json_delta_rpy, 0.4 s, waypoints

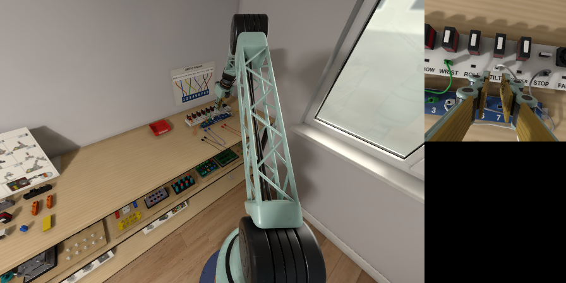R 934 -558 86, 35 0 -94, -1 -100 -1, 20. Base. Camera 47 160 751, 59 -44 -68, -60 -80 0

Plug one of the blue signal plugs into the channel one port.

{"arm": {"position": {"x": -40.0, "y": 29.9, "z": 60.0}, "rotation": {"roll": 22.6, "pitch": 7.1, "yaw": -18.2}}, "base": {"forward": 0.0, "left": -0.6, "turn_left": 0.0}}
